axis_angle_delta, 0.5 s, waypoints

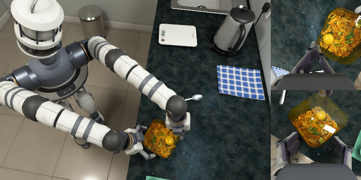R 531 162 940, 15 56 -81, 97 -26 0, 103. L 584 286 978, 18 17 -97, -68 -69 -25, 0. Camera 693 -20 1766, -42 30 -86, 58 81 0

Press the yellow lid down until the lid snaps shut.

right position: 0.1 0.0 -0.3; rotation: -0.13 0.99 -0.03 0.2
left position: 0.0 0.1 -0.6; rotation: 0.08 0.96 -0.25 0.5
